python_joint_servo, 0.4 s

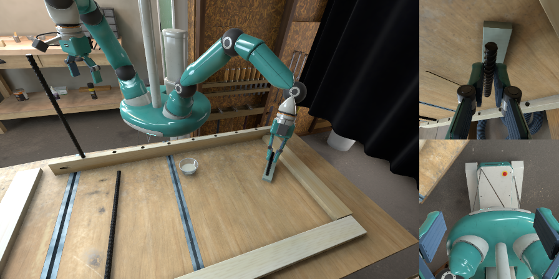R joints -42 35 62 -15 96 42, 437 38 254, 0 0 -100, 0 -100 0, 96. L joints 74 19 80 22 57 -85, 274 690 58, 42 1 -91, -3 100 -1, 12. Torso joints 495. Camera 830 673 514, -72 -30 -62, -43 90 6
right.servo_j([-0.737, 0.611, 1.091, -0.257, 1.677, 0.740])
right.gripper.move(0.096)
left.servo_j([1.298, 0.333, 1.391, 0.390, 0.997, -1.489])
left.gripper.move(0.012)
torso.move(0.495)

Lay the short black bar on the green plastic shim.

left.servo_j([1.302, 0.336, 1.398, 0.399, 0.985, -1.503])
left.gripper.move(0.000)
